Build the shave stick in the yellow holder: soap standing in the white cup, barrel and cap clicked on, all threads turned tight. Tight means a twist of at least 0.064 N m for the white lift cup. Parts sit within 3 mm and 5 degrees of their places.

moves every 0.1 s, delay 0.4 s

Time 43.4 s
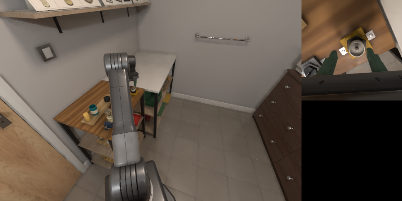C541 R458645452490599504573504568060e464556363

R475493473510505515500
R475493471511506514500
R474493470511507513500
R473492467512509511500
R472491464512510509500
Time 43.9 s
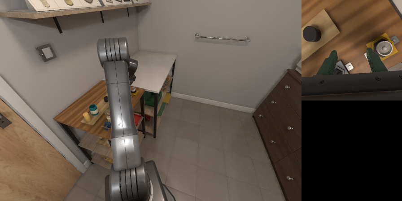C541 R445638440461589523573515567060e468538348

R470491461511510508500
R470492460510510506500
R470492459509510503500
R470492458506509501500
R470493457504507500500
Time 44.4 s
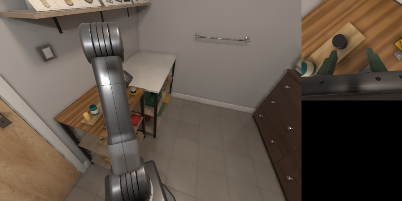C541 R430634422450571549580517558060e467525330

R470493457504505500500
R470493458504504501500
R470493458503504502500
R469494458503505502500
R470499458502505500500
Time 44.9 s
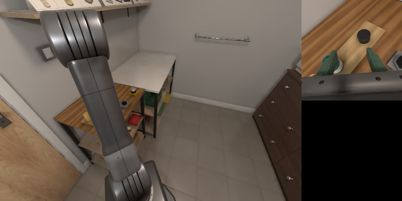C541 R413631399457562566588513545060e462518312

R473508460499506497500
R481520471497509494500
R490529482496511491500
R497527492497509492500
R500518497498506494500
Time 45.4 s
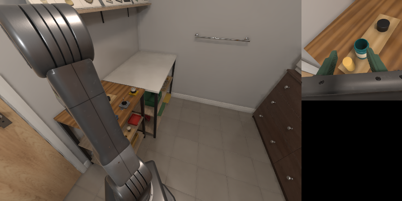C541 R397629376464558573592511537060e457515299

R502508499498503497500
hold
hold
R501500500
R500501501
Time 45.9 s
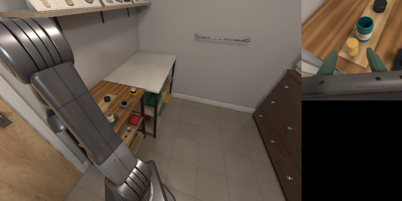C541 R393641368484565574598500522060e444520302

R499507507
R498514514500501500500
R497520520
R497522522
R498519519
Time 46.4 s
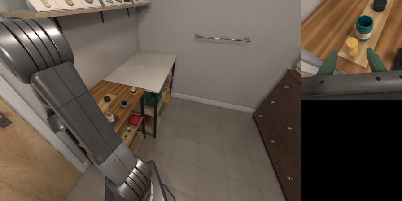C541 R393642369484566574598500521060e443520303

R498514514
R499508507
hold
hold
hold
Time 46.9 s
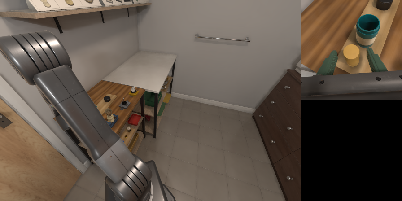C541 R391653380485566574598500521060e434528312

hold
hold
hold
R502499500
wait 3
R501499500500500500460
R501499500500500500460
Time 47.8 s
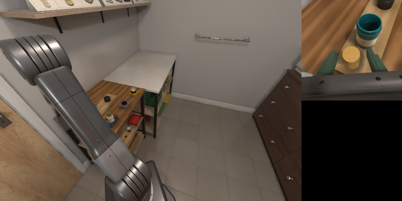C541 R391654381485566574598500521060e433529314

R501499499500500500460
R501499499500500500460
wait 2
R501493500
R501482500
R502470500501501501500
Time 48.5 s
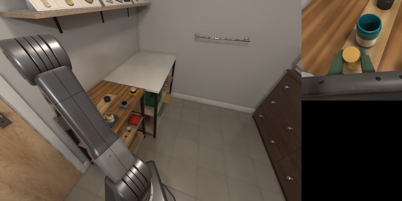C541 R391654381485566574598500521030e433529314

R503458501500502501500
R510455508500504500500
R520461520500505500500
R527475529500505500500
R532489535500506500500
R535499538500506500500
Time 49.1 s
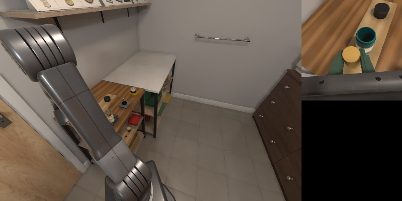C541 R391642381486566574598500519030e442523309

R536502539500506500500
R536502538501506500500
R535503537501506500500
R535503537500506500500
R536502538500505500500
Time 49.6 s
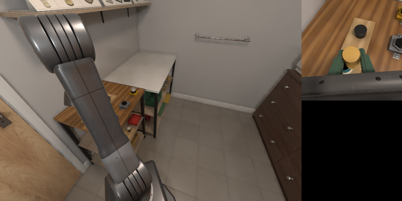C541 R406630398493566575600500509030e454520311

R536502537500505500500
R535502537501506500500
R536503537501506500500
R535502537500506500500
R535502537500506500500
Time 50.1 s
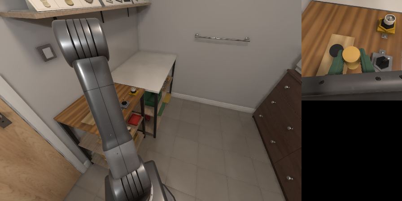C541 R428633421502566575600500497030e461524325

R535502537500506500500
R535502537501505500500
R534502536501505500500
R527505528501505500500
R517509517500503500500
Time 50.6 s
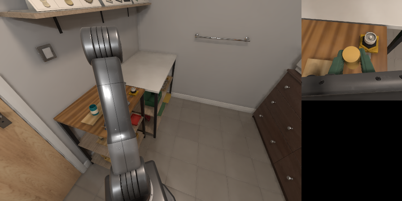C541 R445634441510566574599500486030e466529336

R508508508500502499500
R503503502
hold
hold
hold
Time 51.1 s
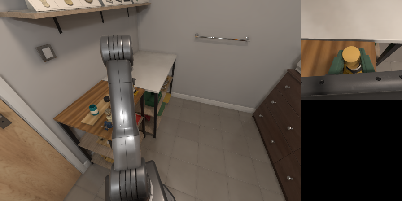C541 R461639458517566573597500477030e472537348

hold
R499500499
hold
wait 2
R500505498
R500511498
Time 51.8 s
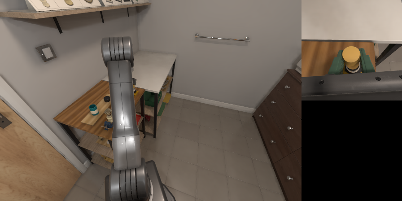C541 R461639458518566573597500477030e471537348

R500511499
R500507499
R500506499
R500506499
hold
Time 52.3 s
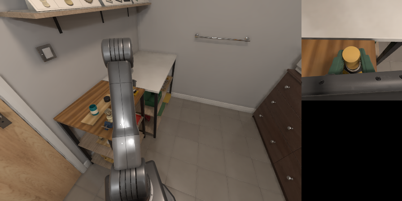C541 R461643458518566573597500477030e471539349

hold
R500501499500500500524
hold
hold
hold
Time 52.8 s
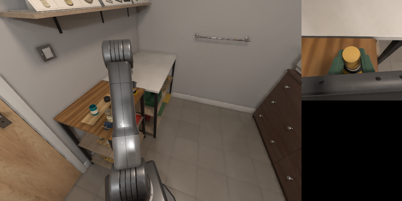C541 R461645458518566573597500477030e470540351

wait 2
R500496499
R500487499
R499477498
R496467493
R490464487500499500523
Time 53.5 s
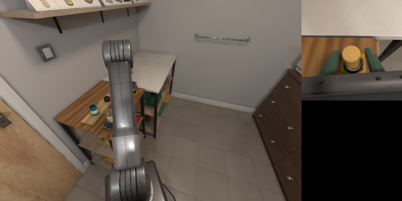C541 R461646458518566573597500477054e470540351

R480476475500496500500
R471493464500494500500
R467500460501493500500
R466500459501492500500
R466500459500492501500
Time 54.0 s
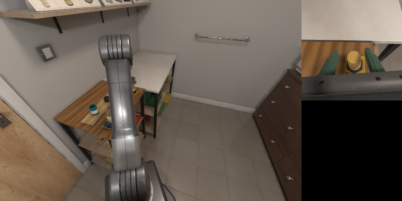C541 R459633455517566573597500477054e471534343

R467501459500492500500
R467501459500492500500
R467501459500492500500
R467501460500492500500
R467501460500492500500
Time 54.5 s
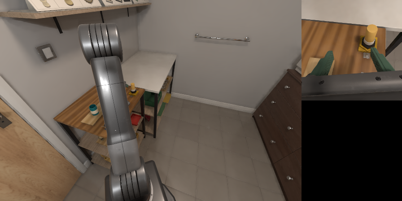C541 R441631434507565576600500491077e465525330

R467501459500492500500
R467500459500492500500
R468500459500492500500
R468502459500492501500
R469507462500492501500
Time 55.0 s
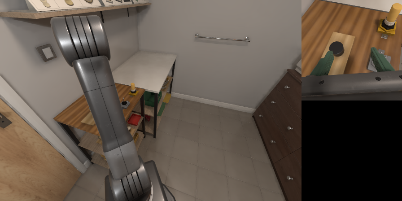C541 R423632412495565576600500506077e460521318

R473511467500493500500
R484514479500494500500
R494515491499496500500
R499510498499498500500
R500503500
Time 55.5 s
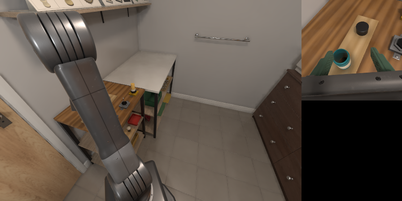C541 R405633390483564575598500521077e454518308

hold
hold
hold
hold
R502499500
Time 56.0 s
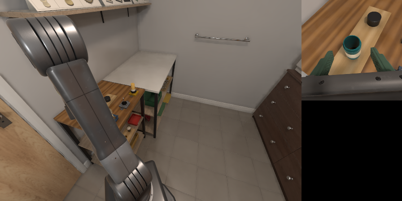C541 R400639384479565573596500528077e449520309

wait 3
R499505504
R498512510
R497517514
R496519515
R496519516
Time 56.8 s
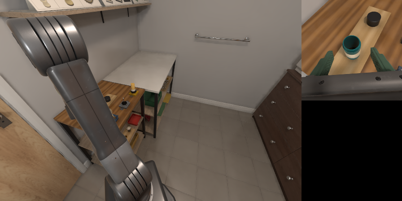C541 R400639385479565573596500528077e449520309

R496519516
R497515513
R498510508
R499505504
hold
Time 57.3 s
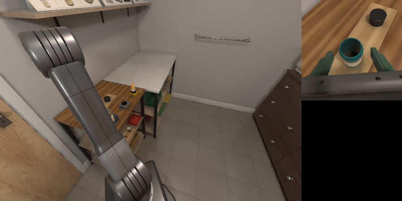C541 R398650393479565573596500527077e441526318

hold
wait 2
R501499499500500500460
R501499499500500500460
R501499499501500500460
hold
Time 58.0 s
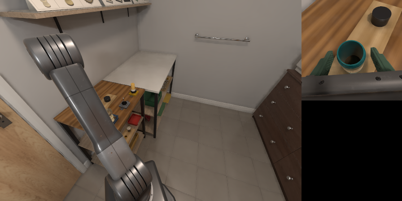C541 R397654397479565573596500527077e437531323

hold
R501499500500500500476
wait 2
R501497499
R502489500
R503479501500501500500
